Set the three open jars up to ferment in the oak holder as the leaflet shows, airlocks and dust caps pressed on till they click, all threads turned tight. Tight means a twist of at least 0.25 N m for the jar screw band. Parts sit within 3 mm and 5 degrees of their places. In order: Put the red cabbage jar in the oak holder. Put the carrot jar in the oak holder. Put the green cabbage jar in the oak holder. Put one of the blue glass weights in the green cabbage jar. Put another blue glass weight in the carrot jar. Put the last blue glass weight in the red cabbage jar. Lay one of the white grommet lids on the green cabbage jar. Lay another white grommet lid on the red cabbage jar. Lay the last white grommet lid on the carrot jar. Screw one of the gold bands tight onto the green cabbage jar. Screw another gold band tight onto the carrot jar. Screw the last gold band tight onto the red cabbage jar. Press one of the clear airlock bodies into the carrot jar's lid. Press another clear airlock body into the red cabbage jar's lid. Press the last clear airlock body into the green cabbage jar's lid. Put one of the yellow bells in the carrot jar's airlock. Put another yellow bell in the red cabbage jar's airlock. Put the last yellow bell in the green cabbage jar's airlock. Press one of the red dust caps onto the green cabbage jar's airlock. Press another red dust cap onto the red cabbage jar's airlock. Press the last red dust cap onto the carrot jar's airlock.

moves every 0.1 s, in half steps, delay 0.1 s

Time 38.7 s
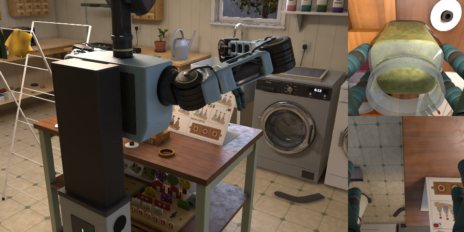C520 R554606572500600500417500556112t519434631i519566631m481566631r481434631e578546499 L444636681500600500555500584071t519543631i519456631m481456631r481544631e403568616

hold
L499492496
L487492490
L470490481
L441490468
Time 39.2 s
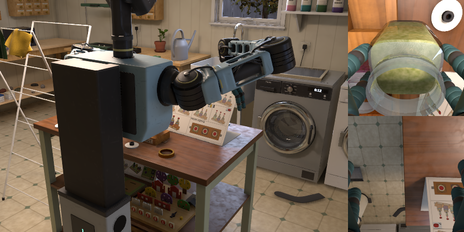C520 R554607572500600500417500556112t519434631i519566631m481566631r481434631e578546499 L443636680500600500555500584071t519543631i519456631m481456631r481544631e402568616

L414490458497500500500
L403500455
L410512457
L439524470
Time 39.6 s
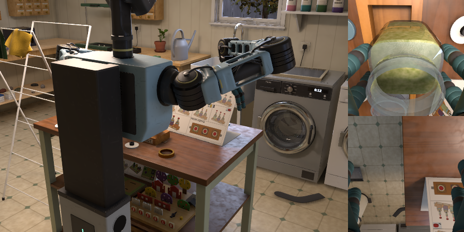C520 R553606572500600500417500556112t519434631i519566631m481566631r481434631e578546499 L428636674500600500555500584071t519543631i519456631m481456631r481543631e388568611

L468530481
L490530490
L500526494e507502504
L501526496e510504504
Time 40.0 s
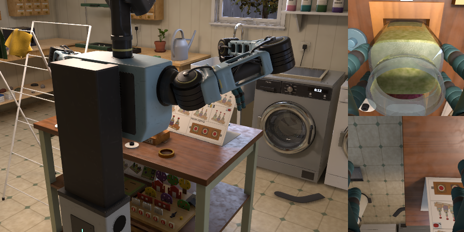C520 R554606572500600500417500556112t519434631i519566631m481566631r481434631e578546499 L422642671500600499555501584071t519543631i519456631m481456631r481544631e382569608

L500526497e511504506
L499526496e510506504
L500522497
L500514494
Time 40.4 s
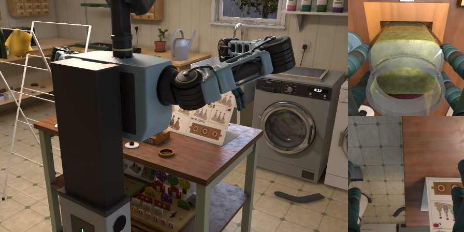C520 R554606572500600500417500556112t519434631i519566631m481566631r481434631e578546499 L422648671500600499555501584071t519543631i519456631m481456631r481543631e383570609

hold
hold
hold
L501500496t499477497i500534494m500533494r500467494
Lt500492500i500512500m500512500r500489500
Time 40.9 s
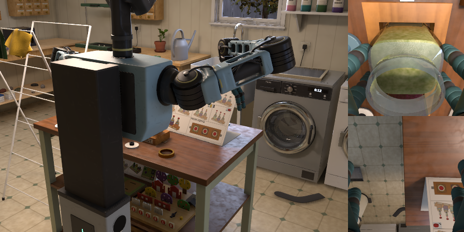C520 R554606572500600500417500556112t519434631i519566631m481566631r481434631e578546499 L422650671500600500555500584071t519543631i519456631m481456631r481543631e383571609

Lt500501500i500499500m500499500r500501500
L500494497t500503500i500497500m500497500r500503500
L500482497t500505500i500495500m500495500r500505500
L500464497t500511500i500489500m500489500r500511500
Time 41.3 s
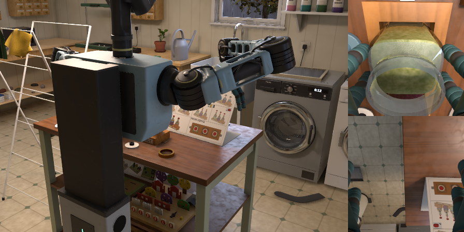C520 R554606572500600500417500556112t519434631i519566631m481566631r481434631e578546499 L422650671500600499555501584077t519546631i519453631m481453631r481546631e384571609

L500442497i500491500m500491500r500509500
L500428497t500505501i500495500m500495500r500506500
L500416497r500501500
L499412493500502500500t500493501i500505500m500505500r500495500
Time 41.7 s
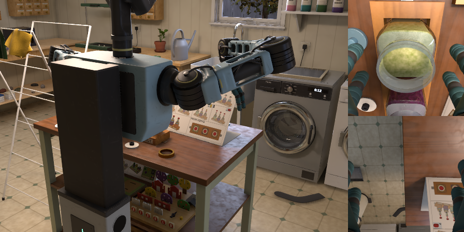C520 R554606572500600500417500556112t519434631i519566631m481566631r481434631e578546499 L422640671500600500555500584095t519556631i519445631m481445631r481555631e382569608

L489412477500514500500t500489500i500511500m500511500r500489500
L478416457500526500500i500511500m500511500r500489500
L462436428500542500500t500490499i500511499m500511499r500489499
L451464408499554501500t500489500i500511500m500511500r500489500
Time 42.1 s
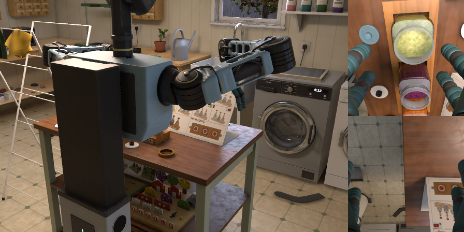C520 R554607572500600500417500556112t519434631i519566631m481566631r481434631e578546499 L420624667500600500563500578075t519546631i519454631m481454631r481546631e377566605

L450506403499560501500t500489500i500511500m500511500r500489500
L455544415497562500500t500488500i500512500m500512500r500488500
L465584433497562500500t500488500i500512500m500512500r500488500
L475608452497560500500t500496499i500505499m500505499r500495499
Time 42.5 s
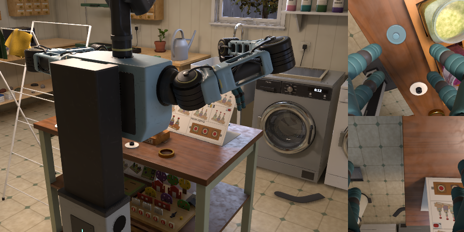C520 R553606572500600500417500556112t519434631i519566631m481566631r481434631e578546499 L412626651500600501586500551048t519531631i519467631m481467631r481533631e364568593

L486612469497552500500t500488497i500519495m500519495r500481495
L493602482500538500500t500496499i500506499m500506499r500494499
L496576490500522500500t500488497i500517495m500517495r500483495
L499550493t500503501i500495502m500495502r500505502
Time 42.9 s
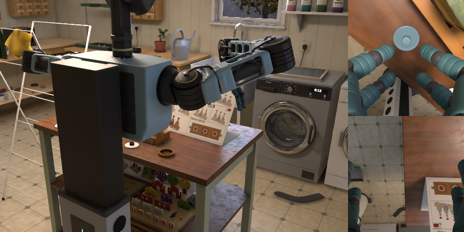C520 R554606572500600500417500556112t519434631i519566631m481566631r481434631e577546499 L409646646500600500597501523026t519522630i519480629m481480629r481520629e361570590

L499524496
L500510497
Lt500503501
hold
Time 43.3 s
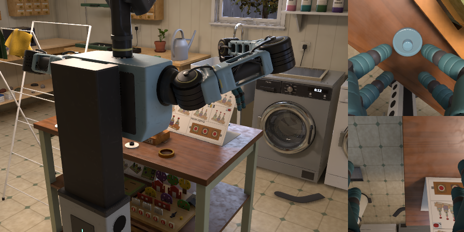C520 R554606572500600500417500556112t519434631i519566631m481566631r481434631e578546499 L409651646500600500598501521032t519524630i519476631m481476631r481524631e362571591

hold
hold
hold
L501498499
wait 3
L501506490
L504514482
L507536473
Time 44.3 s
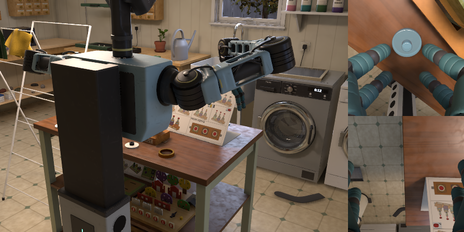C520 R554606572500600500417500556112t519434631i519566631m481566631r481434631e578546499 L409651646500600500598500521034t519525631i519475631m481475631r481525631e362571591

L509552469501500499500
L506564475
L503562483t500494500i500506500m500506500r500494500
L501548493t500498500i500502500m500502500r500498500
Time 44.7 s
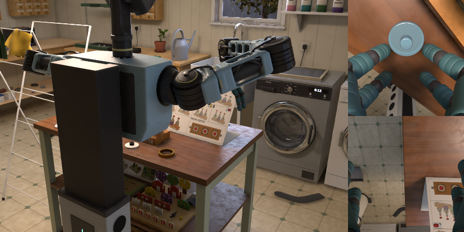C520 R554606572500600500417500556112t519434631i519566631m481566631r481434631e578546499 L410659642500600500598500521034t519525631i519475631m481475631r481525631e363571591

L501532496t500495499i500508498m500508498r500492498
L499516499t500495500i500505500m500505500r500495500
hold
Lt500496501i500503501m500503501r500497501
